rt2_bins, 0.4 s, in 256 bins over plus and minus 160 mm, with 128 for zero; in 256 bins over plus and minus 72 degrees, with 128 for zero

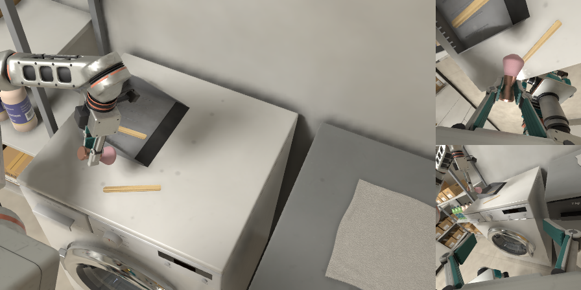R 470 -60 916, 22 93 -31, 92 -30 -24, 144. L 403 469 974, -28 2 -96, 13 -99 -6, 27. Camera 413 -298 1952, 24 56 -79, 94 -35 3

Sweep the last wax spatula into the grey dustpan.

0 128 128 128 128 128 128 0 99 121 117 135 156 84 255
